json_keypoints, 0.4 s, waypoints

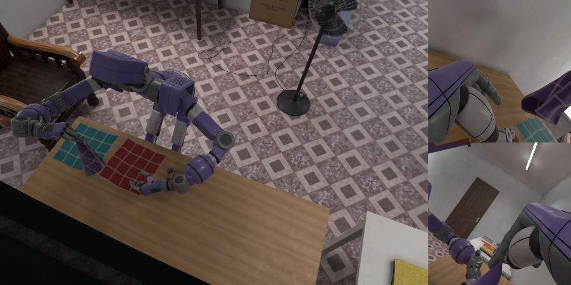R 501 -12 1179, -23 67 -70, -23 67 71, 0, tips 5 53 120, 20 31 117, 6 47 62, -10 43 56. L 489 193 955, -24 -94 -26, -97 24 0, 25, tips 15 -19 124, 15 -75 126, 7 -43 74, -10 -40 66. Base. Camera 826 741 2184, -47 -22 -86, -44 90 1
{"right": {"points": [528.4, -92.8, 1263.9, 503.6, -18.8, 1172.3, 499.0, -5.5, 1186.5], "thumb": [4.6, 52.7, 120.3], "index": [20.4, 31.0, 116.6], "middle": [6.3, 47.0, 62.4], "ring": [-9.9, 42.7, 55.6]}, "left": {"points": [517.1, 304.9, 986.2, 466.7, 198.1, 955.2, 510.7, 187.0, 955.0], "thumb": [14.8, -18.6, 124.3], "index": [15.1, -74.6, 125.8], "middle": [6.6, -43.3, 74.0], "ring": [-10.1, -40.3, 65.8]}, "base": [0.0, 0.0, 0.000]}

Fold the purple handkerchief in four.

{"right": {"thumb": [16.7, 65.4, 116.2], "index": [20.4, 29.0, 116.1], "middle": [6.5, 44.5, 63.0], "ring": [-9.9, 42.2, 55.7]}, "left": {"points": [523.8, 286.7, 990.5, 477.4, 178.6, 960.5, 513.3, 169.5, 960.4], "thumb": [14.8, -23.8, 124.3], "index": [15.1, -67.2, 125.8], "middle": [6.6, -43.4, 73.4], "ring": [-10.1, -40.3, 65.9]}}
